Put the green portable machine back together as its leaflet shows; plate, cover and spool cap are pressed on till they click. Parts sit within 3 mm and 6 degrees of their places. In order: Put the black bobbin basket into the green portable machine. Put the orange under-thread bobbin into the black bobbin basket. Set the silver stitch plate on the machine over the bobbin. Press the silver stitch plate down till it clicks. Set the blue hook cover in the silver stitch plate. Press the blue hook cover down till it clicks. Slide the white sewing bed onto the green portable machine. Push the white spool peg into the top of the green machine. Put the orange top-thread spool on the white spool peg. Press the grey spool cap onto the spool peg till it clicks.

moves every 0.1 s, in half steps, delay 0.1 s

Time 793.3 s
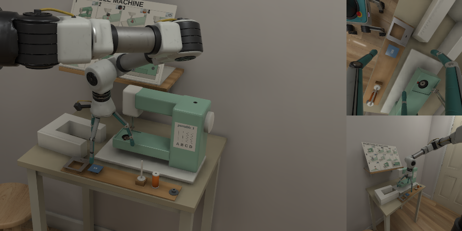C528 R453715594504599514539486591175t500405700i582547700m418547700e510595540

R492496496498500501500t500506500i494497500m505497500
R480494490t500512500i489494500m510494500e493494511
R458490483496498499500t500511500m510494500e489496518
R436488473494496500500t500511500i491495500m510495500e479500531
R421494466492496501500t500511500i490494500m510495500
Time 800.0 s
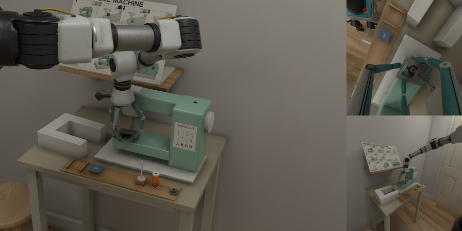C528 R467713607501600503535497594060t500484698i539520699m458522699e509594542

hold
hold
Ri484497498
hold
Rm516496498
Ri485496498
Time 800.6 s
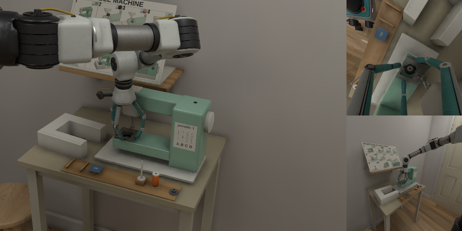C528 R467714609501600503535496594060t500484698i539521699m457523699e509594543

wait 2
R499498503
R500500506502502499500
R501504508
R500506506503502501500t500502500i488497499m512497499
Rt500501500i496499500m504499500
Rt500499500i501500500m499500500
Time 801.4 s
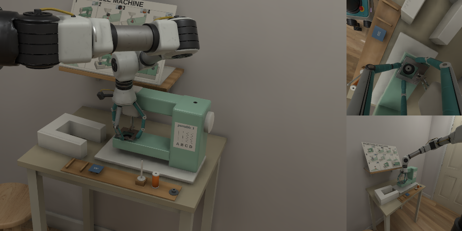C528 R468715611501600504536496593060t500484698i540521699m457523699e508595543

Rt500499500i501501500m499501500
Rt500498500i501501500m498501500
Rt500497500i502502500m498502500
Rt500492500i505503500m495504500
Rt500480501i509506500m489508500
